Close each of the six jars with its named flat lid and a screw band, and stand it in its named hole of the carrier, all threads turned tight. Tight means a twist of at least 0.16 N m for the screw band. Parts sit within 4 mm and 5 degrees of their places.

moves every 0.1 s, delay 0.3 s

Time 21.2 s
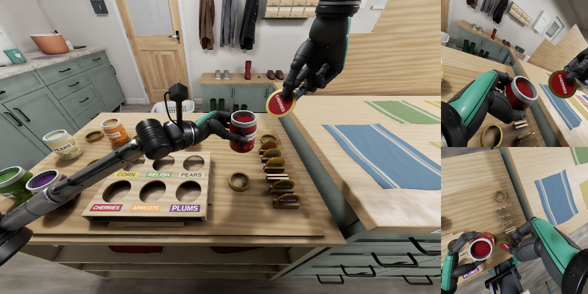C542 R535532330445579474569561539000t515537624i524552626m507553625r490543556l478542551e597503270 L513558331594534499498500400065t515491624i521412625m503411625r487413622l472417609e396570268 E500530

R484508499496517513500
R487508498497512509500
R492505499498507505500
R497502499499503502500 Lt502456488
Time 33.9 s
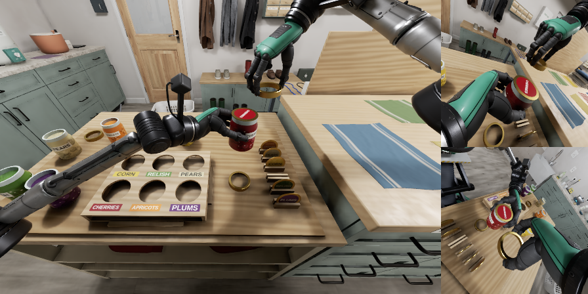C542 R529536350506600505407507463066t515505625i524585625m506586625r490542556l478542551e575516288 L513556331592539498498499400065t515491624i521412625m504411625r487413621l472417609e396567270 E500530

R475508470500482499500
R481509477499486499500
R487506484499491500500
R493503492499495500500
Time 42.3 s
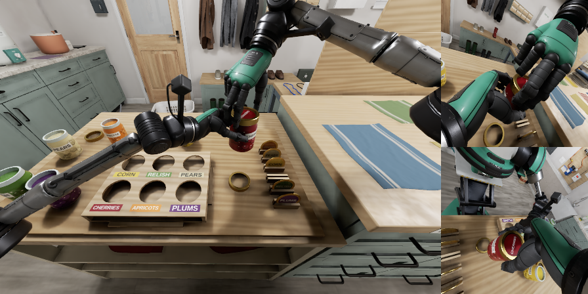C542 R513546331499600501431500428082t516498624i524595626m506595625r490540566l478539560e577518288 L513556331592539498498499400065t515491624i521412625m504411625r487413621l472417609e396567270 E500530

R499499500499501498500
R499500500499501498500t500506500i500496500m500495500
Rt500506500i500496500m500495500
R500500499500501499500t500506500i500496500m500495500
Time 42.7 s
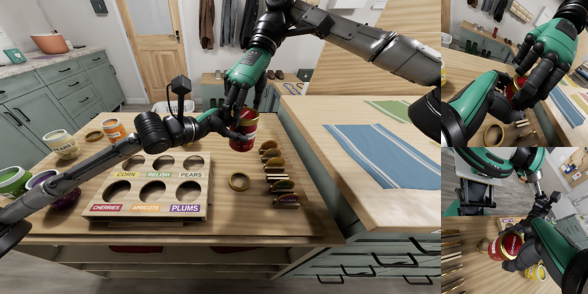C542 R513546331501600500430500428075t515502624i523593626m506592625r490540566l478539560e576518288 L513556331592539498498499400065t515491624i521412625m504411625r487413621l472417609e396567270 E500530

R500499499t500501500i500496500m500500499
R500499499500502500500t501504501i501500500m500499500
Rt501510500i500498500m500496499r500500498l501500498
Rt501516499i500495500m500493499r500500497
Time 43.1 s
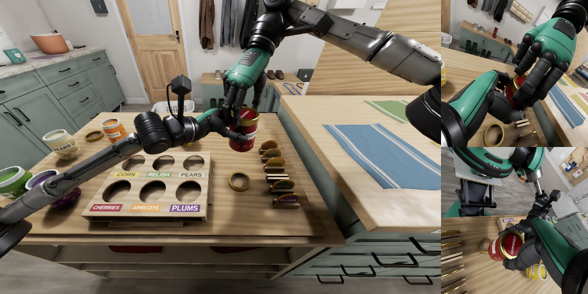C542 R513546331503600499429501429068t515506624i523589626m506589626r490540566l478539560e575518289 L513556331592539498498499400065t515491624i521412625m504411625r487413621l472417609e396567270 E500530

R500499500500501500500t501516499i499494500m500492499l501501497
R500499500500503500500t501516499i499493500m500491499r500500497
R500499499501509500500r500500497l501500497e510497496
R500499499501517500500l500500498
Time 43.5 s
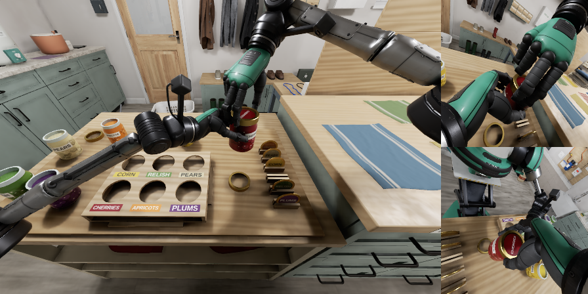C542 R513546331502600499428501431066t515508624i524589625m506589625r490540564l479539558e575518289 L513556331592539498498499400065t515491624i521412625m504411625r487413621l472417609e396567270 E500530

R500499499501528500500r500500497l500500498
R500499499501539500500l500500498e535495482
R501499499502546500500r499500497l500501498
R500499499502549501500e536490474
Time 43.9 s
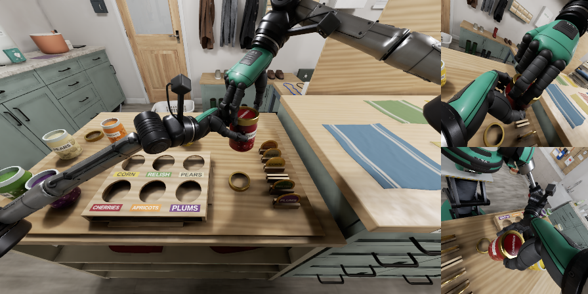C542 R513546331503600499417502444066t515508624i524589625m507589625r491540561l479539555e579517287 L513556331592539498498499400065t515491624i521412625m504411625r487413621l472417609e396567270 E500530

R500499500502550501500
R500498500501551501500r500501499l500501498e523481474
R499500499501551501500
R499498500502551500500 Lt502456488m501515498r500507500
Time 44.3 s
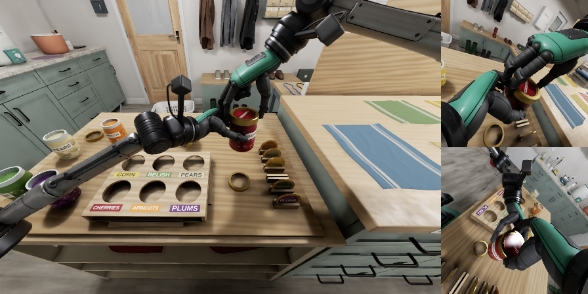C542 R513547331503600499400503506066t515508624i524589625m507589625r490540558l479540553e593515278 L513557331592539498498499400065t515491624i521412625m504411625r487413621l472417609e396567271 E500530

R498498500502550500500r500501499l500501499e495471487
R498498500501550501500
R498498500501551501500
R499498501502552500500r500502499e469469502
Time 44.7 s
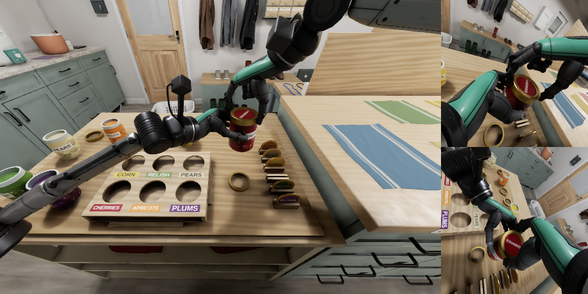C542 R513547331503600499430503571066t515507624i524588625m507588625r490541557l478541551e600507269 L513556331592539498498499400065t515491624i521412625m504411625r487413621l472417609e396567270 E500530

R499499501502551499500
R499498501502551499500e455473507
R499499501502551500500
R500499501502552500500e450484510
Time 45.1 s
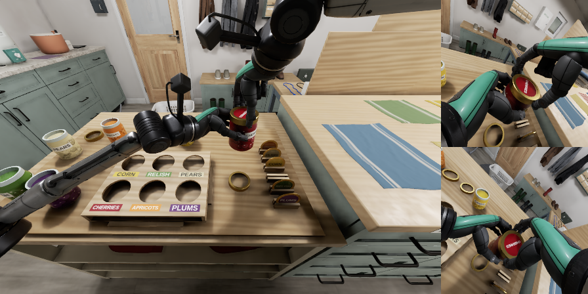C542 R513547331502600498494502600066t515507624i524588625m507588625r490543556l478542551e592494268 L512556331592539498498499400065t514491624i521412625m504411625r487413621l472417609e396567270 E500530

R500499500501552499500
R500499500501551499500
R500500500500549499500e456504512
R500500500500546499500t503517499m500494499
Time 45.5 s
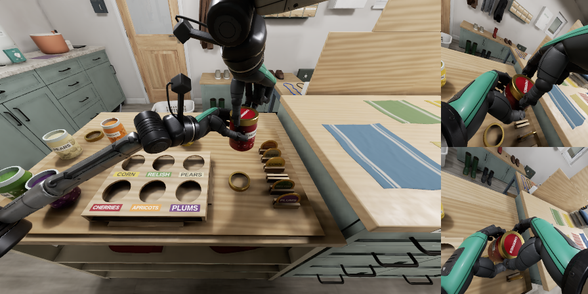C542 R513547332501600499562500579066t514506624i524587625m506587625r490543555l478542551e574486271 L513556331592539498498499400065t514491624i521411625m504411625r487413621l472417609e396567271 E500530

R500499499500536499500
R500499499500525499500
R500499499500513500500
hold
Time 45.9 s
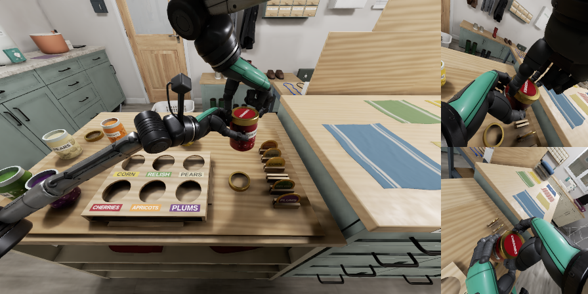C542 R513547332502600499597498524066t513507624i523587625m506588625r490543555l478542551e557486276 L513556331592539498498499400065t515491624i521411625m504411625r487413621l472417609e397567271 E500530

Rt505517499i499495500
R500499499
R500499499499501500500t505519499i499494500m500492499
R500499499499506500500t504521498i499493500m500491499
